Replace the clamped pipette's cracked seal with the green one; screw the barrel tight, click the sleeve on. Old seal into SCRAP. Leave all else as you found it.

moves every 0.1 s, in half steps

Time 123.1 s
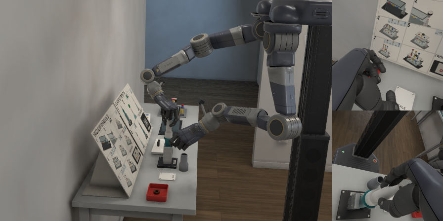C517 R509658729500600500588500453015t515531624i523561625m506561625r490542556l478542551e545571763 L518665680464580548580500560023t516480606i517426608m506456574r490460566l479461559e608619611

Re485468486
R504498499499506501500e489472494
R504498499499536501500e504482526
R504498499500568500500
R503498500500590500500
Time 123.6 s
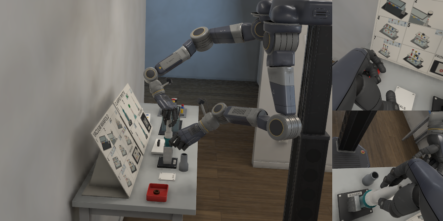C517 R509658729500600501566501425015t515531624i524561625m506561625r490542556l478542551e546565769 L518665680464580548580500560023t516480606i517426608m506456574r490460566l479461559e608619611

R503498500499604501500
R503498500499608501500
R501498499499608501500
R501500499499608501500e544464555
R501498499499604501500
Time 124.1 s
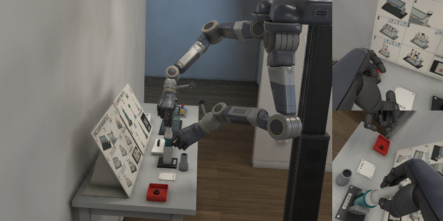C517 R509658729500600500469500405015t514531624i524561625m506562625r490542556l478542551e560559790 L518665680464580548580500560023t516480606i517426608m506456574r490460566l479461559e608619611

R501498499500584500500
R502498496500562500500
R502498496500550500500
R502498496499548501500
R500498497500548503500e469470463
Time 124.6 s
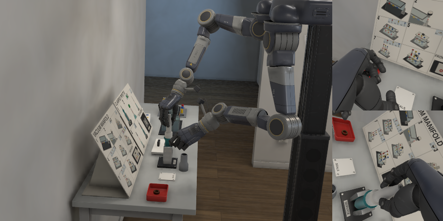C517 R509658729500600498422499437015t514531624i524561625m506562625r490542556l478542551e555545786 L518665680464580548580500560023t516480606i517426608m506456574r490460566l479461559e608619611

R500498497501546501500e480488475
R500498497503546500500e487502482
R500498497503546500500e492508491
R500498497500550500500e496520498 L501498499
R499498499499572501500e511558512
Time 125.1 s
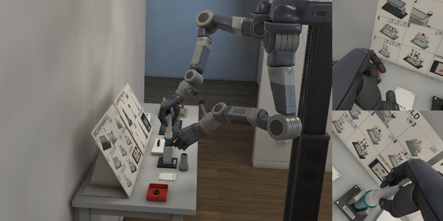C517 R509658729499600499402499482015t514531624i523561625m506561625r490542556l478542551e552546783 L518665680464580548580500560023t516480606i517426608m506456574r490460566l479461559e608619611

R499498499501596501500t505521493r500501499e522606513
R500498500501606499500
R500498500500608500500
R500500497500608500500e481576437
R501498499501608499500
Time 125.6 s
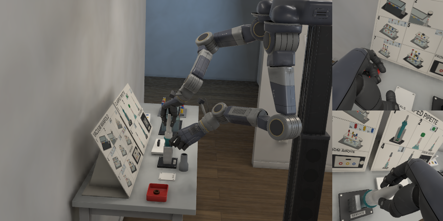C517 R509658729500600499433500574015t515531624i524561625m506561625r490543556l478542551e553572777 L518665680464580548580500561023t516480606i517426608m506456574r490460566l479461559e608619611

R501498499501608499500e483554430
R501500499501608501500e478534428
R501500499501598501500
R503498500500580500500e490518453
R506498500500548500500t509520493i498490496m499488495
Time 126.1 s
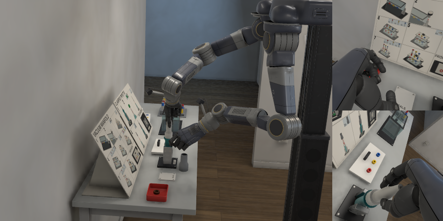C517 R509658729499600500514500599015t510532624i524561625m506563625r490543556l478542551e549581760 L518665680464580548580500560023t516480606i517426608m506456574r490460566l479461559e608619611

hold
hold
Rt512521493
R503498500500502500500
R500498500500520500500i497488496m500492497
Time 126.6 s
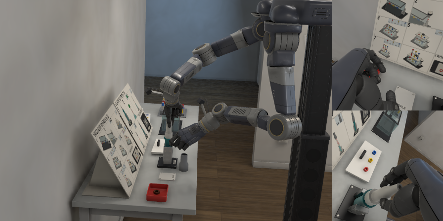C517 R509658729500600500520500598014t512532624i524562625m505560625r490543556l478542551e549582759 L518665680464580548580500560023t516480606i517426608m506456574r490460566l479461559e608619611

R500498500500538500500
R500498500500528500500
Rt513521493m500492496
hold
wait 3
R500498503t514521492m500491496
